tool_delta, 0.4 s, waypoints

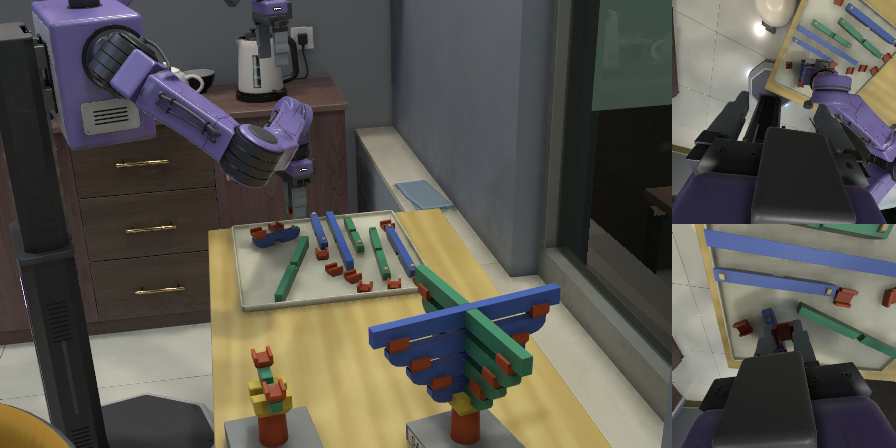R -117 690 1733, -1 100 -1, 46 0 -89, 26. L -152 370 1834, 0 100 0, 41 0 -91, 94. Base. Camera 772, -2 39 92, 100 4 0

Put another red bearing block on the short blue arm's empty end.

R504474511500501490475 L500500500 B500500499
